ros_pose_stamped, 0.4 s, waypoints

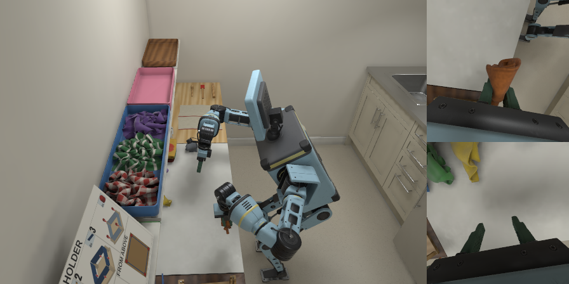R 514 -9 186, 19 18 -96, -12 -97 -21, 60. L 391 351 165, -9 -1 -100, -100 0 9, 19. Base. Camera 518 1239 1348, -5 -78 -62, -100 5 2
right_pose: {position: {x: 0.5144, y: -0.0086, z: 0.1864}, orientation: {x: -0.988, y: 0.071, z: -0.090, w: 0.099}}
right_gripper: {position: 0.0597}
left_pose: {position: {x: 0.3908, y: 0.3507, z: 0.1647}, orientation: {x: 0.706, y: -0.707, z: -0.030, w: 0.034}}
left_gripper: {position: 0.0194}
base: {forward: 0.0000, left: 0.0000, turn_left: 0.000}

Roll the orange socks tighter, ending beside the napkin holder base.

right_pose: {position: {x: 0.5272, y: 0.0190, z: 0.1678}, orientation: {x: -0.985, y: 0.012, z: -0.172, w: 0.014}}
left_pose: {position: {x: 0.3845, y: 0.3840, z: 0.1342}, orientation: {x: 0.705, y: -0.706, z: -0.041, w: 0.047}}
left_gripper: {position: 0.0186}
base: {forward: -0.0001, left: 0.0001, turn_left: 0.000}
